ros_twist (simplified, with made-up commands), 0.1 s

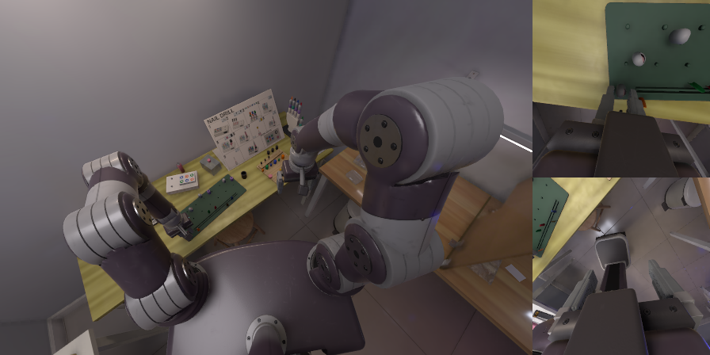R 317 -149 1115, 0 0 -100, 0 -100 0, 94. L 317 305 817, -1 0 -100, 49 -87 0, 26. Base. Camera 11 -9 1673, 54 -8 -84, -14 -99 0

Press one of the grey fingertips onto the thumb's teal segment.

right_twist: {linear: {x: 0.000, y: 0.000, z: 0.000}, angular: {x: 0.00, y: 0.00, z: 0.00}}
right_gripper: {position: 0.094}
left_twist: {linear: {x: 0.005, y: 0.009, z: -0.024}, angular: {x: 0.00, y: 0.00, z: 0.00}}
left_gripper: {position: 0.026}
cmd_vel: {linear: {x: 0.000, y: 0.000}, angular: {z: 0.00}}
